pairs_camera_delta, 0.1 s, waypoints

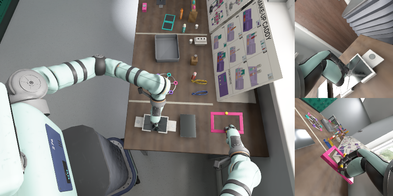R 335 144 736, 23 1 97, 0 -100 1, 1, tips 13 33 103, 22 49 107, 5 43 104. L 32 107 823, 3 39 92, 6 -92 39, 0, tips 18 -37 67, 15 -40 105, 5 -37 62. Base. Camera 850, -4 -37 -93

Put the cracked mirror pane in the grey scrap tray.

R: position x=-2 y=+0 z=+0 rotation rx=-0.7 ry=-0.4 rz=+0.3 grip=-1 thumb thumb_x=+0 thumb_y=+3 thumb_z=-1 index index_x=-3 index_y=-8 index_z=-3 middle middle_x=+0 middle_y=+1 middle_z=+1 | L: position x=-1 y=+0 z=+0 rotation rx=-0.1 ry=+0.0 rz=-0.3 thumb thumb_x=+0 thumb_y=+0 thumb_z=+0 index index_x=+0 index_y=+0 index_z=-1 middle middle_x=+0 middle_y=+0 middle_z=+0 | base forward=+0 left=+0 turn_left=+0.0
